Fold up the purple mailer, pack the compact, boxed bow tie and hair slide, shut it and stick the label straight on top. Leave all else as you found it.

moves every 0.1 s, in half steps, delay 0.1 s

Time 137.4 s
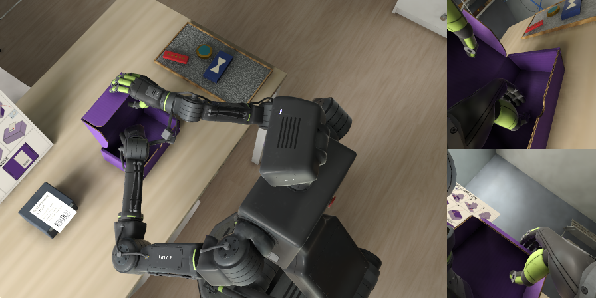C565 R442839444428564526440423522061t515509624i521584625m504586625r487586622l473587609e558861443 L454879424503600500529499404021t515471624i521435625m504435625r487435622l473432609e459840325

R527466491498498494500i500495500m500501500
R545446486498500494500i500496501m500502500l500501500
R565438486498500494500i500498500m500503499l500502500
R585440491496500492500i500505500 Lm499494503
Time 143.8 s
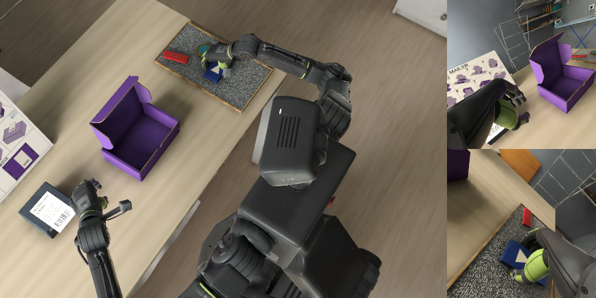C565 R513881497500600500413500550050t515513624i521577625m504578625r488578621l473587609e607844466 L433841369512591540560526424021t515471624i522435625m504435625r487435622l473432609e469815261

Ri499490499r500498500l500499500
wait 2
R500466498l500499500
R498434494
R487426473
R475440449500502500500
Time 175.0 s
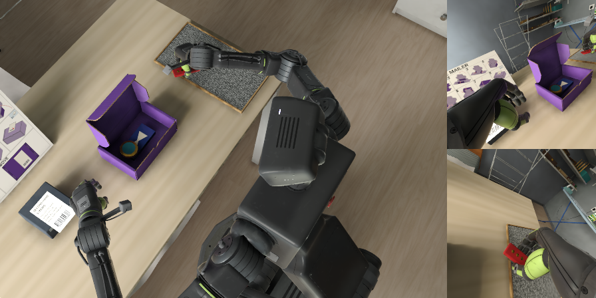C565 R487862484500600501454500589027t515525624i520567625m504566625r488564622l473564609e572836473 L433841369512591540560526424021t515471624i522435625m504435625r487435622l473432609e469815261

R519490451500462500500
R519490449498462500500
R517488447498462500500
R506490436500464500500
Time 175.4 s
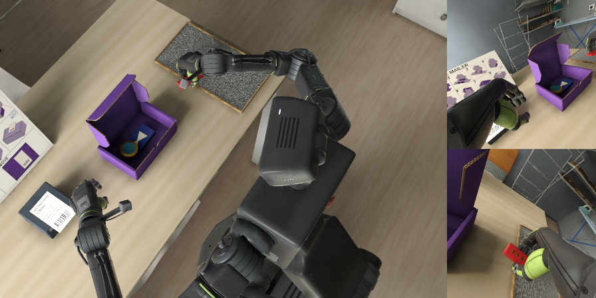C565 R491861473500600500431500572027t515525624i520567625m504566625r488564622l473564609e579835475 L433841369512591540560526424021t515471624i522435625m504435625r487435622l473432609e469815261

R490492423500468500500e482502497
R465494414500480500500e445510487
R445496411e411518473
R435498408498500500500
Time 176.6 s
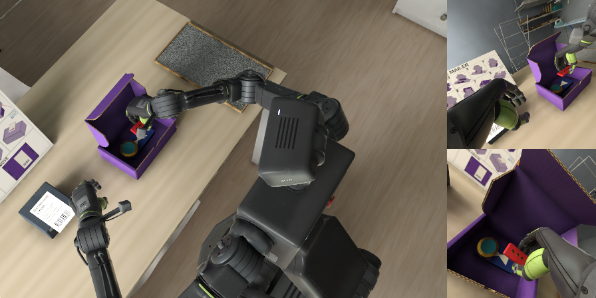C565 R454861433501600500416501555027t515525624i520567625m504566625r488564622l473564609e539838455 L432841369512591540560525424021t515471624i522435625m504435625r487435622l473432609e469815261

hold
hold
R502530504
R502558506500498500500e518520501
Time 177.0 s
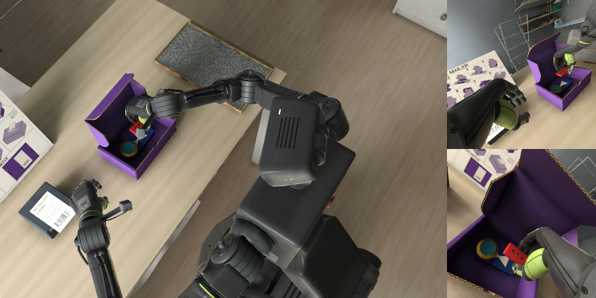C565 R454861433500600500416500555027t515525624i520567625m504566625r488564622l473564609e539838455 L433841369512591540560526424021t515471624i522435625m504435625r487435622l473432609e469815261

R504568506e520522501
R504556504
R502542500
R502526500
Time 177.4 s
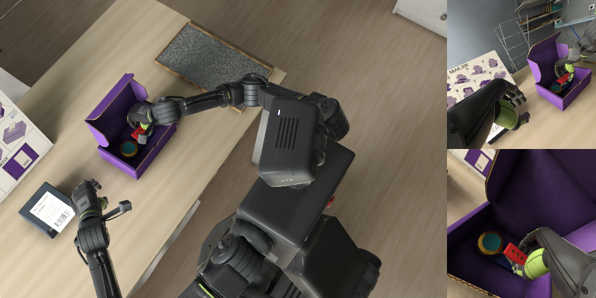C565 R454874434500600500416500554027t515525624i520567625m504566625r488564622l473564609e543842455 L433841369512591540560526424021t515471624i522435625m504435625r487435622l473432609e469815261

R502510500
hold
hold
R502498502
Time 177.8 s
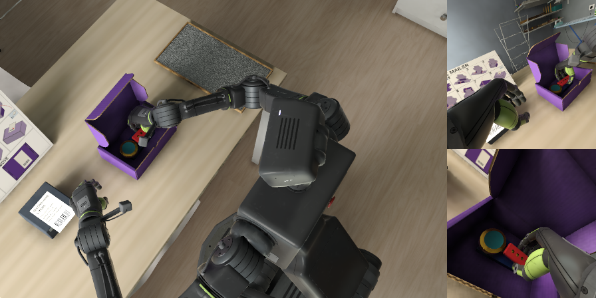C565 R454877434500600500416500554027t515525624i520567625m504566625r488564622l473564609e543844455 L433841369512591540560526424021t515471624i522435625m504435625r487435622l473432609e469815261

hold
hold
hold
Rt499515496i500493498m501496499
Rt499506499i500497500m500498500r500498499
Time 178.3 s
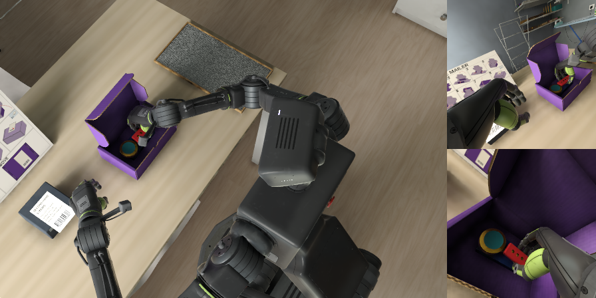C565 R454877434500600500416500554027t515525624i520567625m504566625r488564622l473564609e543844455 L433841369512591540560526424021t515471624i522435625m504435625r487435622l473432609e469815261

Rt500499500i500501500m500501500r500501500l500501500
Rt500497500i500503500m500503500r500503500l500503500
Rt500495500i500505500m500505500r500505500l500505500
Rt500492500i500509500m500509500r500512500l500513500
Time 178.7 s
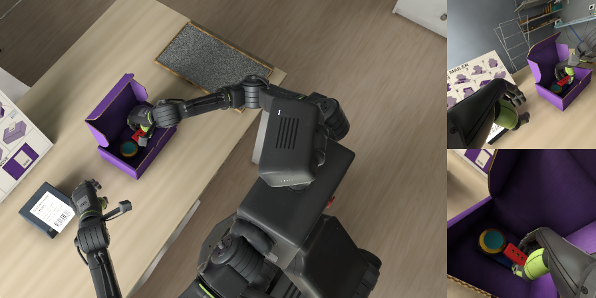C565 R454877434500600500416500554031t516523624i520570625m504568625r488566622l473566609e543844455 L433841369512591540560526424021t515471624i522435625m504435625r487435622l473432609e469815261

Ri500506500l500512500
Rt500497500i500505500m500506500l500509500
Ri500501500m500504500
R502498500
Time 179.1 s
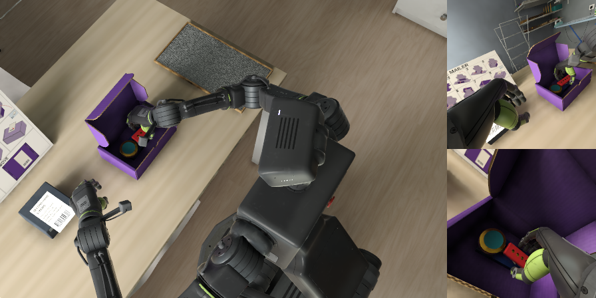C565 R454877434500600500416500554046t515516625i520577625m504576625r487577622l473578609e543844455 L433841369512591540560526424021t515471624i522435625m504435625r487435622l473432609e469815261

Rm501500500r500500499
Rm500499500
hold
Rm500499500
hold
R502498500
hold
R502484500t500491500i501509500m500510500r500510500l500510500
R502448500t500479500i501521500m500521500r500517500l500519497
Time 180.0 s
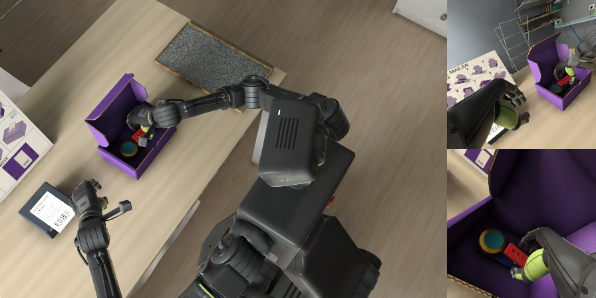C565 R454877434500600500416500554045t515516625i520577625m504577625r487577621l473579609e543844455 L433841369512591540560526424021t515471624i522435625m504435625r487435622l473432609e469815261

R506418498500498502500t500478500i500518500m500521500r500521500l500518496
R519406491504496506500i500513500m500514500l500511496
R533410484507492512500i500506500
R549416475511488521500i500503500e519484527
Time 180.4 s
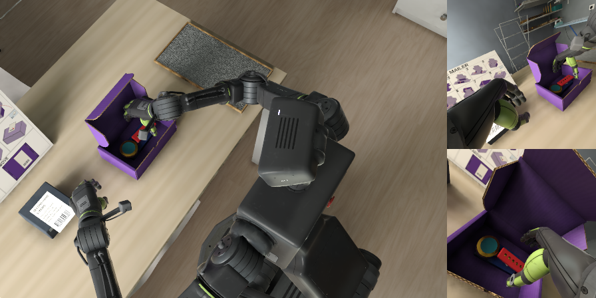C565 R455863434498600501415498553088t515495625i521597626m504598626r487598621l472598606e541839457 L433841369512591540560526424021t515471624i522435625m504435625r487435622l473432609e469815261

R554418473515488525500
R541414476516490529500
R523410481516494531500
R507406486516498531500
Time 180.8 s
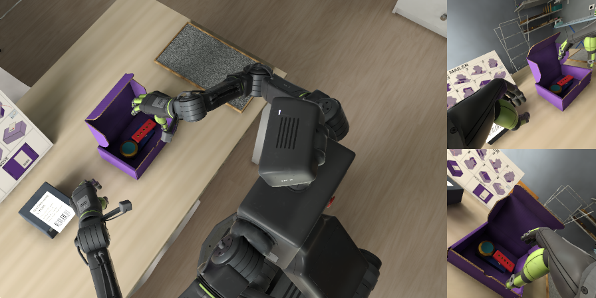C565 R463844429479597510413477544091t515493625i521600626m504599626r487600621l472599605e545836462 L433841369512591540560526424021t515471624i522435625m504435625r487435622l473432609e469815261

R488414493516500533500
R466436504516498533500e492480508
R447466517514498533500e502492506
R430492528512498535500e510510501
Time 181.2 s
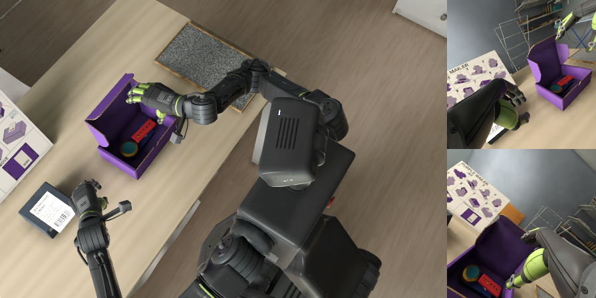C565 R460827427457588521421452539091t515493625i521600626m504599626r487600621l472599605e542832463 L433841369512591540560526424021t515471624i522435625m504435625r487435622l473432609e469815261

R424516534512498533500e514524495
R426538540510498529500e516530493
R444546535509498521500e515528491
R473530519505500512500e508518494
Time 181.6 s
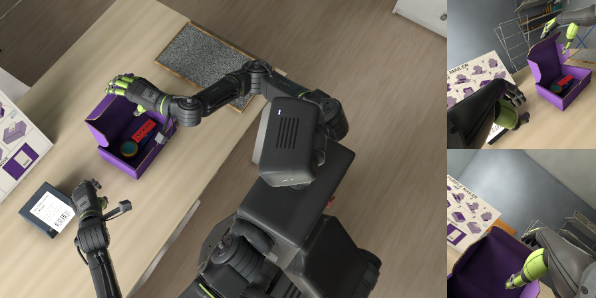C565 R443829434438573528434432533091t515493625i521600626m504599626r487600621l472599605e544835462 L433841369512591540560526424021t515471624i522435625m504435625r487435622l473432609e469815261

hold
R502500500
hold
R498504500
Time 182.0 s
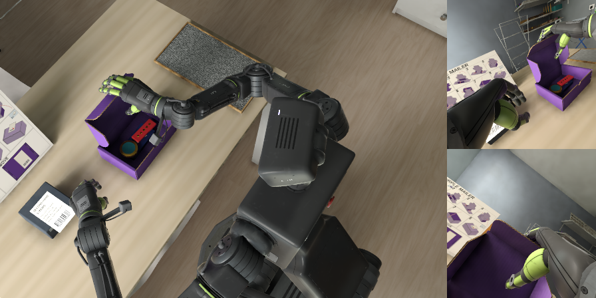C565 R439832437434569529438428531091t515493625i521600626m504599626r487600621l472599605e545837462 L433841369512591540560526424021t515471624i522435625m504435625r487435622l473432609e469815261

R490514499
R482524497
R482528497
R488528497
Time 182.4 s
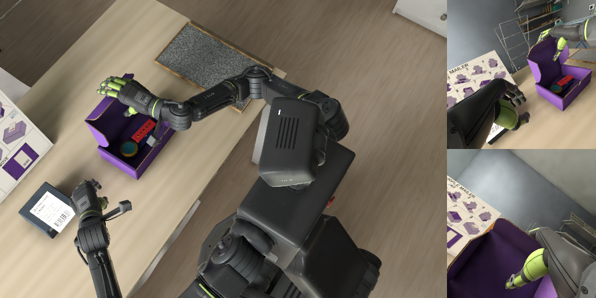C565 R436835436434569529438428531091t515493625i521600626m504599626r487600621l472600605e544838460 L433841369512591540560526424021t515471624i522435625m504435625r487435622l473432609e469815261

R496526500l500501500
R502520500
R504512500
hold
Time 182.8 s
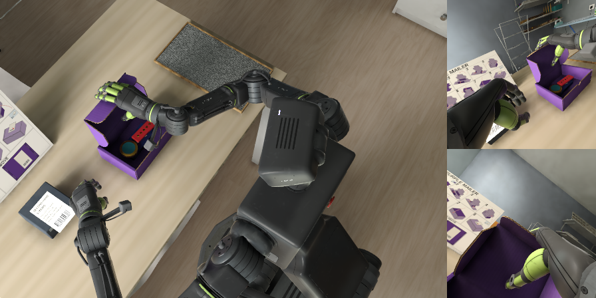C565 R435841436434569529438428531091t515493625i521600626m504599626r487600621l472600605e545841458 L433841369512591540560526424021t515471624i522435625m504435625r487435622l473432609e469815261

Rl500499500
Rl500499501
Rl500498501
R502502502l500500501
R502504502
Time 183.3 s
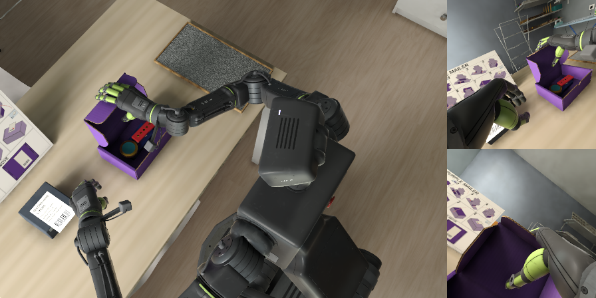C565 R435842436434569529438428531091t515493625i521600626m504599626r487600621l472599605e545841458 L433841369512591540560526424021t515471624i522435625m504435625r487435622l473432609e469815261

hold
Rl500502499
hold
hold
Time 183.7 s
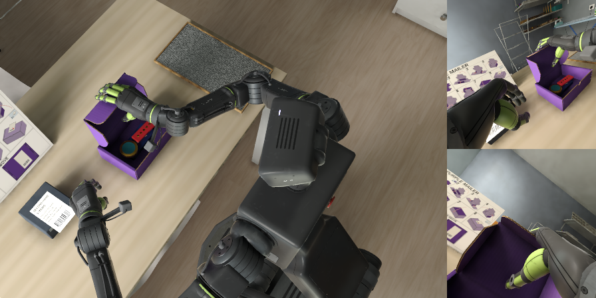C565 R435842436434569529438428531092t515493625i521601625m504599626r487600621l472598606e545841458 L433841369512591540560526424021t515471624i522435625m504435625r487435622l473432609e469815261

R523498487i500498500l499502499 L501506510506510504500t500504500i499497500m500496500r500496500l500496500
R542498472e514508503 L503514520510522509500
R552502467e518512503 L503516524511526511500
R552508467e520516499 L503516524513526511500i500499500
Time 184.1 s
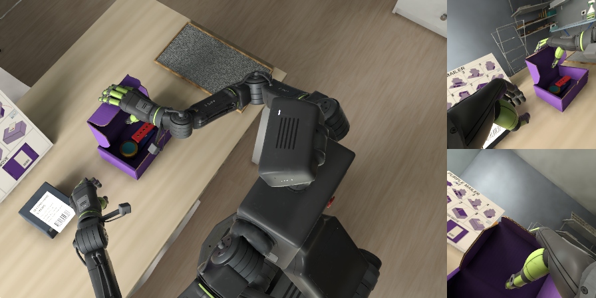C565 R439842433434569529438428531092t515493625i521601625m504599626r487600621l472601604e546842458 L433842371513590542553530421026t515474624i521433625m504432625r487432622l473429609e468817262

R552516467i500497501e522522495 L503518524514528509500
R550520469498500496500e520522493 L503516524512528509500
R548522469497506486500i500495502l501500500e503518486 L503518524511526511500
R546520469493510476500i500493502e485510479 L501518524511526511500
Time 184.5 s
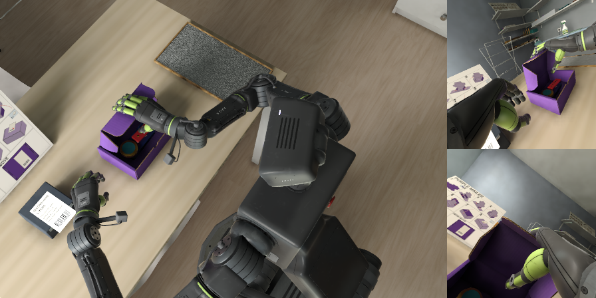C565 R449844426434569529438428531093t515493625i521604624m504599626r487600621l472601604e551846458 L433846376516587548534541415029t515475624i521432625m504431625r487431622l473428609e467825267

R538512472488508469500i500492502 L501518524512526509500
R529506480484504465500i500492502 L501516524512526509500
R523500485482500463500 L503518524511526511500
R519496489482500463500 L503516524511526511500
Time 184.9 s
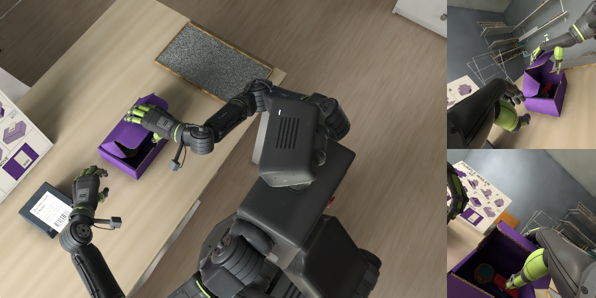C565 R458847421451583526427444540091t515493625i521599625m504599626r487600621l472601604e547847454 L433850381519583552514550414029t515475624i521432625m504431625r487431622l473428609e466834275

R517492491482500465500i501497501 L503516524511526511500
R512492493480500465500e464478492 L501516524511526511500
R508490494480500465500i501497501e462460504 L501516524511526511500
R506488498482500465500i500498500e463446514 L503516524512528509500
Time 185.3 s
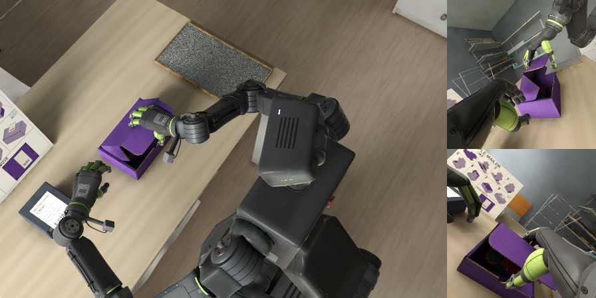C565 R461847418475596514416471546091t515493625i521598626m504599626r487600621l473601604e540844451 L432854387523580555494557418029t515475624i521432625m504431625r487431622l473428609e465841285

R502486500482498467500e467438518 L503516524512528509500
R500484500480498467500e471436518 L503516526511526511500
R500482502480500465500i500498500e471434514 L501516524511526511500
R498484500482500467500e475438511 L503516522512524509500
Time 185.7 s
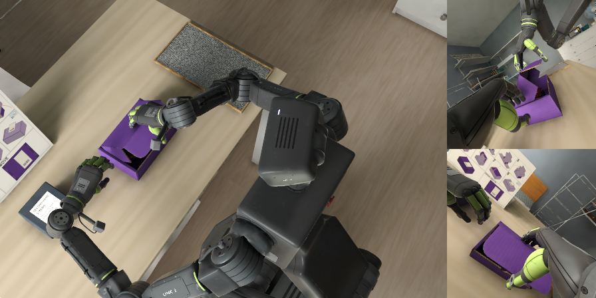C565 R462844418499600500412499548091t515493625i521599626m504600626r487600621l473601604e533831455 L432858392529577556473563427029t515475624i521432625m504431625r487431622l473428609e463844297

R500490500487500479500e486462505 L503508514508514504500
Ri500499501 L504500506502506502500
Ri500500501
hold
